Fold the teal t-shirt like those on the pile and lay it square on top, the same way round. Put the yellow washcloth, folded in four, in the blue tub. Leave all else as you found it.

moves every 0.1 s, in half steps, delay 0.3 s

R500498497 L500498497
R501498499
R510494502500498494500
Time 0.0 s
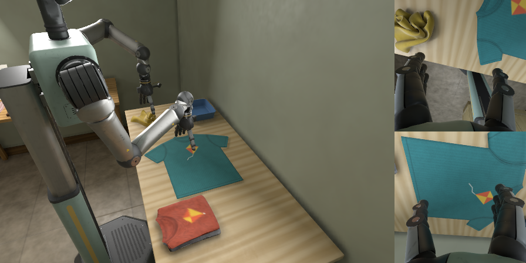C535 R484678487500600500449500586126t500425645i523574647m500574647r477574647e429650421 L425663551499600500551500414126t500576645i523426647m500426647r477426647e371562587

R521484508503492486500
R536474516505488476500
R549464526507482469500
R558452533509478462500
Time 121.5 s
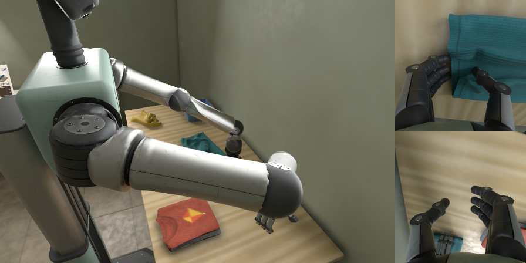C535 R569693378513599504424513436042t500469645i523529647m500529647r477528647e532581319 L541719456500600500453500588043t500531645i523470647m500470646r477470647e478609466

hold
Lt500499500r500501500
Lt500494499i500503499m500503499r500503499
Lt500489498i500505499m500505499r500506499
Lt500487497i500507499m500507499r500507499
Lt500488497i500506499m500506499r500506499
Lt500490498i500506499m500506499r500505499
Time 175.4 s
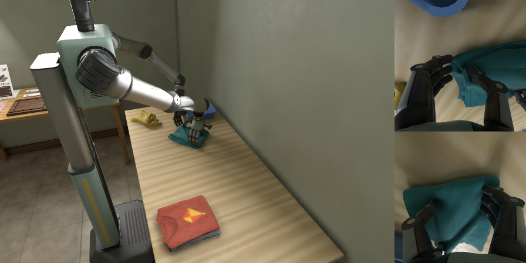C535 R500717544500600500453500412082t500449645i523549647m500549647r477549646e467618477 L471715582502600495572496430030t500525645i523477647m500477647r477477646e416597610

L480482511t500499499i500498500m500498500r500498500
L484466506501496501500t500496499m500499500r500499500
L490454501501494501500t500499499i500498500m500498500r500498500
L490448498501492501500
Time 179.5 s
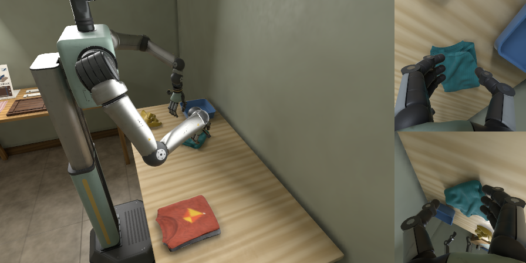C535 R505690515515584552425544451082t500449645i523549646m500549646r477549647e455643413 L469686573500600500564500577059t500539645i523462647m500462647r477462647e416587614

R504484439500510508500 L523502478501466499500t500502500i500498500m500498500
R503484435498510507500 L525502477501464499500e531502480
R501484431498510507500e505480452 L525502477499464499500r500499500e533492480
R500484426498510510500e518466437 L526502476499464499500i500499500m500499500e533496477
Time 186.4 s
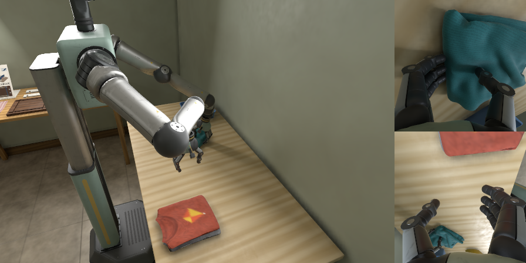C535 R488680444500600501406501466082t500449645i523549646m500549646r477549647e479593374 L504718545482598509411480542056t500538645i523464646m500464646r477464646e453607537

L490502501t500489499i500505500m500505500r500505500
Lt500486498i500507499m500507499r500507499
L489500502t500487497i500508499m500508499r500508499
Lt500489498i500508499m500508499r500508499
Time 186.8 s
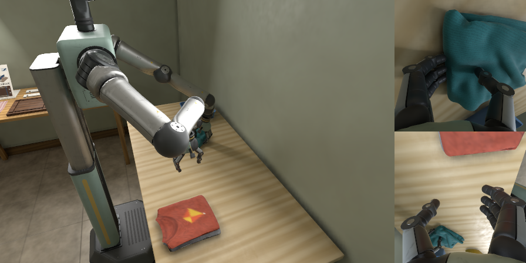C535 R488680444500600501406501466082t500449645i523549646m500549646r477549647e479593374 L504718545482598508411480542050t500534644i523466646m500467646r477466646e453608537

L491498502t500492499i500507500m500507500r500507500
L491500502t500496500
L492500500t500500501
L492502500
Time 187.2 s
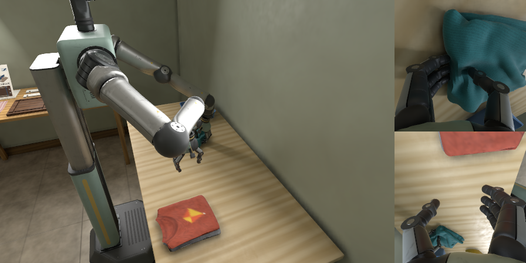C535 R488680444500600501406501466082t500449645i523549646m500549646r477549647e479593374 L504719546481598509411479542028t500521642i523475645m500475645r477475645e453608537

Lt500502502i500501501
Lt500502501m500500501
L490502501t500502501
Lr500500501
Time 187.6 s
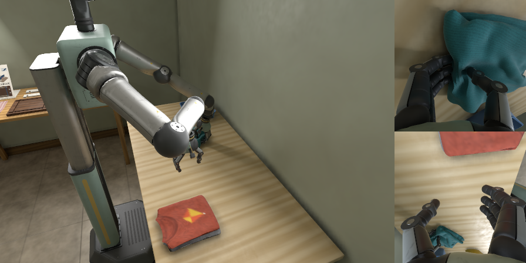C535 R488680444500600501406501466082t500449645i523549646m500549646r477549647e479593374 L504719546482598509411480542025t500522643i523478645m500478645r477478646e452608536

Lt500502501i500499501m500499501r500499501
Lt500503501i500497501m500497501r500497501
L489500502t500504501i500496501m500495501r500496501
Lt500504501i500495501
Lt500504500i500495501m500495501r500496501
Lt500504500i500495501m500494501r500495501
Li500494501m500494501
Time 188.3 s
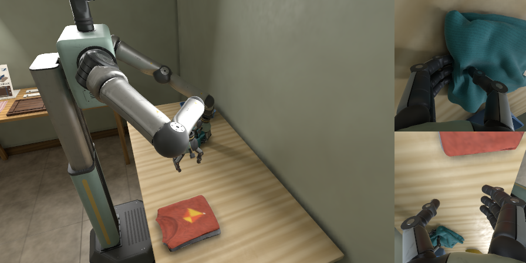C535 R488680444500600501406501466082t500449645i523549646m500549646r477549647e479593374 L504719546482598509411480542029t500525645i523478646m500478646r477477646e452608537

Lt500501500i500497501m500497501r500498501
Lt500498500i500499501m500499501r500499501
Lt500493498i500502500m500502500r500502500
Lt500488497i500504499m500505499r500505499
L492500500t500487496i500505499m500506499r500506499
Lt500489497i500505499
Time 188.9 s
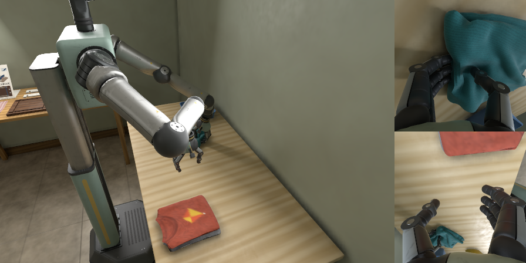C535 R488680444500600501406501466082t500449645i523549646m500549646r477549647e479593374 L504719546482598509411480542033t500528645i523477646m500477646r477477646e452608537

Lt500492498i500505499m500505499r500505499
L490500501i500504500
L493500501t500498500m500503500r500503500
L493500501t500501502i500501501m500501501r500501501
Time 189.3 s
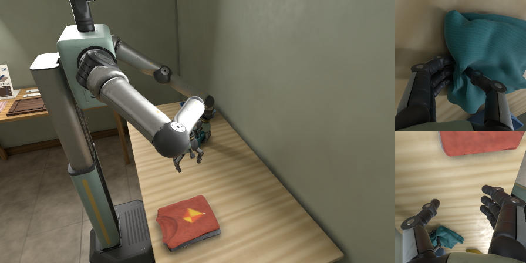C535 R488680444500600501406501466082t500449645i523549646m500549646r477549647e479593374 L503719546481598509411479542016t500516642i523482645m500482645r477482645e452608536

Lt500503502i500499501m500500501r500500501
L491502502t500503502r500499501
Li500499501
Lm500499501
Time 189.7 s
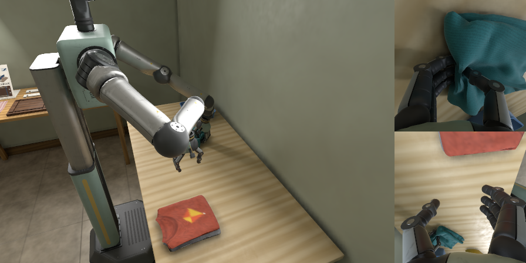C535 R488680444500600501406501466082t500449645i523549646m500549646r477549647e479593374 L503719546481598509411479542012t500515642i523485645m500485645r477485645e452608536

Lt500503501i500497501m500498501r500498501
Lt500502501
L491500502t500497500i500500501m500500501r500500501
Lt500491498i500502500m500502500r500503500
L491502502t500489496i500504499m500504499r500504499
Lt500490496i500504499m500505499r500505499
Lt500492497i500504499
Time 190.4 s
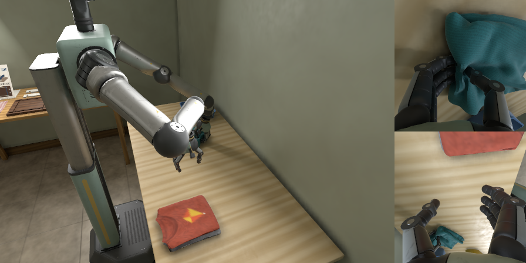C535 R488680444500600501406501466082t500449645i523549646m500549646r477549647e479593374 L503719546481598509412480542013t500516644i523485645m500485646r477485646e452608536

hold
Lm500504499r500503499
Lt500494498i500503500
L492502500r500503499
hold
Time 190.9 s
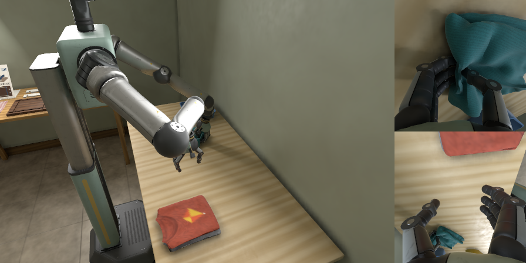C535 R488680444500600501406501466082t500449645i523549646m500549646r477549647e479593374 L503720546481598509411479542004t500510642i523489645m500488645r477489645e452608536

hold
Lr500503500
hold
Li500502499m500504499
Lt500494498m500505499
Li500503499r500502499
hold
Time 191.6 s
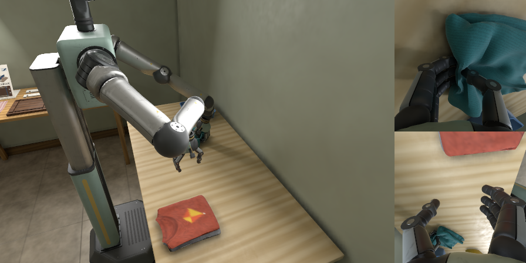C535 R488680444500600501406501466082t500449645i523549646m500549646r477549647e479593374 L503719546481598509411479542003t500509643i523490645m500488645r477491645e452608536

Lt500493498
Lr500502499
hold
Lt500493497
Lm500506499r500503499
L490502501
L487494504e508488523
L483480505e516474553
L484460506t500493497i500503499e519456586
L486444508e513446594
L481440509499500499500
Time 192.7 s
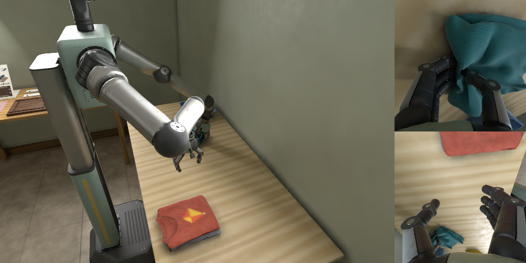C535 R488680444500600501406501466082t500449645i523549646m500549646r477549647e479593374 L502719546481598509412479542002t500509642i523491645m500488646r477492645e454605542

L476444506497500497500
L474446507497500497500i500502500
L474448510497500497500
L473450512496500498500
